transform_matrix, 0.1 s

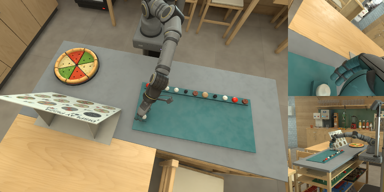R 667 101 51, 0 0 -100, 86 -50 0, 32, tips 13 17 104, 17 62 105, 3 62 106. Base. Camera 880 164 763, -40 -11 -91, -24 97 -1
matrix: 0.502 0.865 0.000 0.667 0.865 -0.502 -0.002 0.101 -0.002 0.001 -1.000 0.051; gripper: 0.032; thumb: 0.013 0.017 0.104; index: 0.017 0.062 0.105; middle: 0.003 0.062 0.106
base: 0.000 0.000 0.000

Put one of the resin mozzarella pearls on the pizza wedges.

matrix: 0.502 0.865 0.001 0.667 0.865 -0.502 -0.002 0.102 -0.001 0.001 -1.000 0.036; gripper: 0.024; thumb: 0.013 0.021 0.104; index: 0.017 0.057 0.105; middle: 0.003 0.056 0.106
